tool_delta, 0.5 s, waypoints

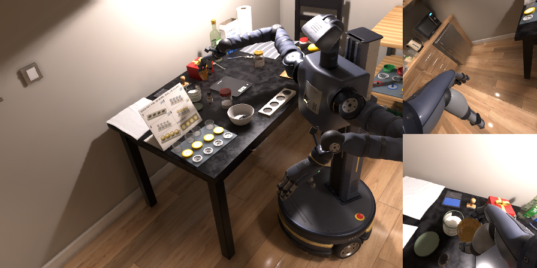R -129 964 1789, -31 93 -21, -61 -3 79, 56, tips 15 10 124, 21 81 125, 4 82 125, -12 76 121, -28 77 109. L 191 934 827, 0 100 0, 99 0 15, 96, tips 15 12 123, 21 -106 124, 4 -106 125, -13 -107 122, -28 -104 102. Base. Camera 1875, -9 61 78, 99 15 0

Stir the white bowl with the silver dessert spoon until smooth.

R493558499477503556486t500518498i499490499m500492499r499498500l500500500 L500500500 B500500500
